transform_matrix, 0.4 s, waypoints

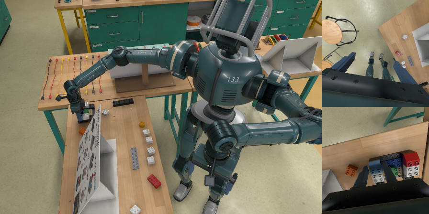R 373 -660 45, 0 0 -100, -70 -72 0, 41. L 530 160 371, 0 0 -100, 0 -100 0, 110. Base. Camera 935 243 1044, -61 -39 -69, -55 84 1
right matrix: 0.715 -0.699 0.003 0.373 -0.699 -0.715 0.003 -0.660 0.000 -0.004 -1.000 0.045; gripper: 0.041
left matrix: 1.000 0.000 0.000 0.530 0.000 -1.000 0.000 0.160 0.000 0.000 -1.000 0.371; gripper: 0.110
base: 0.000 0.000 0.000

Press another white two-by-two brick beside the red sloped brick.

right matrix: 0.672 -0.741 0.002 0.361 -0.741 -0.672 0.002 -0.653 0.000 -0.003 -1.000 0.073
